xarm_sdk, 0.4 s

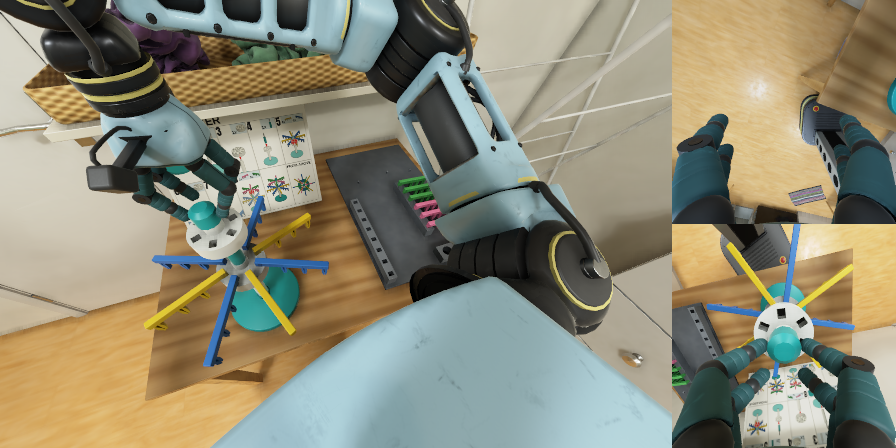R 383 -29 342, 1 0 -100, 52 85 1, 32, tips 19 -24 131, 19 25 131, -19 23 131, -19 -24 131. L 354 379 236, 0 0 -100, 0 -100 0, 112, tips 19 66 131, 19 -66 131, -19 -66 131, -19 66 131. Base. Head -38 54. Camera 110 -43 572, 46 -36 -81, -62 -79 0
right.set_servo_cartesian([382.6, -29.5, 341.7, 179.5, 0.5, 148.7])
right.set_gripper_position(245)
right.move_thumb(18.9, -23.6, 130.7)
right.move_index(18.6, 24.8, 131.0)
right.move_middle(-18.6, 23.5, 130.9)
right.move_ring(-18.6, -23.7, 130.9)
left.set_servo_cartesian([353.7, 378.8, 236.3, 179.9, 0.1, 0.1])
left.set_gripper_position(850)
left.move_thumb(18.6, 66.1, 131.0)
left.move_index(18.6, -66.1, 131.0)
left.move_middle(-18.6, -66.1, 131.0)
left.move_ring(-18.6, 66.1, 131.0)
base.move(0.0, 0.0, 0.0)
head.move(-38.0, 54.0)

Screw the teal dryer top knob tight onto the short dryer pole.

right.set_servo_cartesian([380.9, -32.6, 340.9, 179.7, 0.5, 138.1])
right.set_gripper_position(92)
right.move_thumb(18.9, -5.4, 125.0)
right.move_index(18.6, -2.0, 121.3)
right.move_middle(-18.6, -3.2, 120.9)
right.move_ring(-18.6, 3.0, 120.8)
left.set_servo_cartesian([353.6, 378.7, 236.3, 179.9, 0.1, 0.1])
base.move(0.0, 0.1, 0.0)
